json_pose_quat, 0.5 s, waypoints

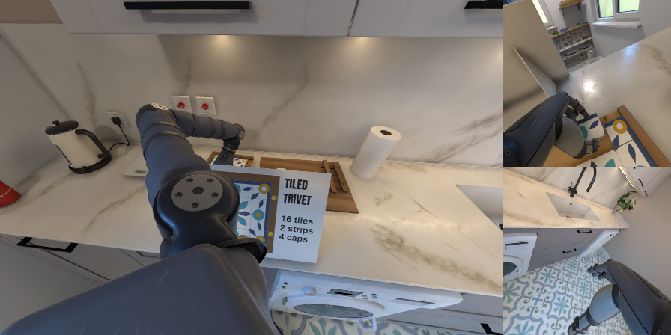R 425 -438 278, 0 0 -100, 100 0 0, 96, tips 15 -12 123, 21 106 124, 4 106 125, -13 107 122, -28 104 102. L 146 618 55, -28 20 -94, 59 81 0, 28, tips 15 -17 124, 14 -74 125, 6 -45 63, -10 -42 56, -22 -42 51. Base. Head 66 43. Camera 85 76 600, 30 67 -68, 91 -41 0
{"right": {"position": [0.425, -0.438, 0.278], "rotation": [0.000, -0.707, -0.707, 0.000], "gripper": 0.096, "thumb": [0.015, -0.012, 0.123], "index": [0.021, 0.106, 0.124], "middle": [0.004, 0.106, 0.125], "ring": [-0.013, 0.107, 0.122], "little": [-0.028, 0.104, 0.102]}, "left": {"position": [0.146, 0.618, 0.055], "rotation": [0.166, -0.306, -0.936, -0.055], "gripper": 0.028, "thumb": [0.015, -0.017, 0.124], "index": [0.014, -0.074, 0.125], "middle": [0.006, -0.045, 0.063], "ring": [-0.010, -0.042, 0.056], "little": [-0.022, -0.042, 0.051]}, "base": [0.000, 0.000, 0.000], "head": [1.150, 0.752]}

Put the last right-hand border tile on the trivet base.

{"left": {"position": [0.144, 0.619, 0.033], "rotation": [0.166, -0.310, -0.934, -0.055], "gripper": 0.013, "thumb": [0.016, -0.031, 0.122], "index": [0.016, -0.060, 0.122]}}
